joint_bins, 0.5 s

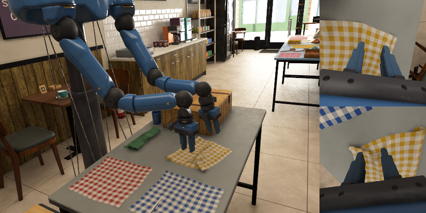R joints -13 26 71 -2 -94 -64, 593 -104 899, 5 -2 -100, -97 23 -6, 34. L joints -15 31 62 -9 -84 -88, 642 106 898, 19 12 -97, 96 -23 16, 34. Torso joints 764. Base. Camera 993 -974 1451, -49 80 -34, 87 49 -7

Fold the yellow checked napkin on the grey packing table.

121 117 148 133 110 139 109 127 125 138 133 93 122 107 128 128 128 128
